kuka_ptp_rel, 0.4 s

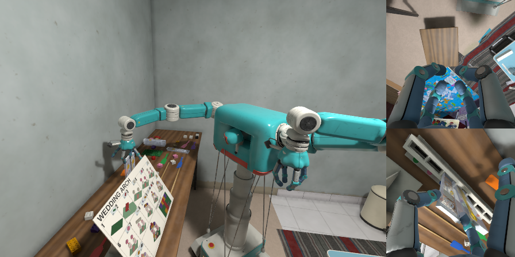R joints 88 32 -81 33 -87 84 -33, 651 -278 201, 7 -6 -100, -62 -79 1, 41, tips 0 -28 123, 85 0 117, 0 27 123, -90 0 114. L joints 66 113 -42 128 -60 95 -90, 286 413 360, 0 0 -100, -62 -78 0, 23, tips 0 18 123, 18 0 123, 0 -18 123, -18 0 123. Torso joints 449. Base. Camera 805 667 710, -49 -80 -33, -86 51 3

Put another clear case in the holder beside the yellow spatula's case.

R: PTP_REL {A1 -0.17, A2 0.00, A3 -0.02, A4 0.00, A5 -0.02, A6 -0.16, A7 -0.04}
R: GRIP(45.5)
R: SET_thumb({thumb_x 0.0, thumb_y -6.4, thumb_z 0.9})
R: SET_middle({middle_x 0.0, middle_y 7.6, middle_z 1.4})
L: PTP_REL {A1 0.01, A2 -0.06, A3 0.02, A4 -0.01, A5 -0.02, A6 0.04, A7 0.05}
L: GRIP(23.0)
